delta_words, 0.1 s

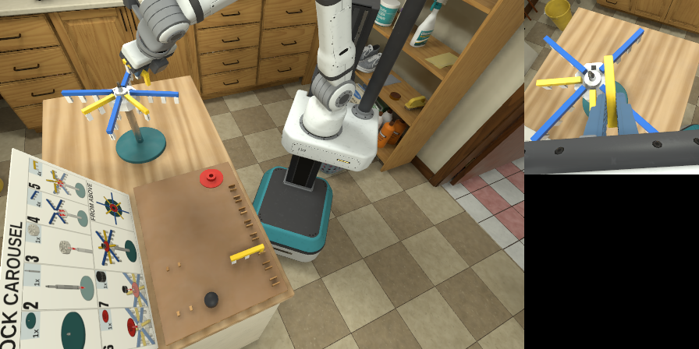R -272 422 632, -50 77 39, 62 0 78, 11. Base. Camera 1605, 7 80 60, 100 -9 0

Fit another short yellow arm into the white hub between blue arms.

R left 23 down 3 away 13 close 11 B500500500
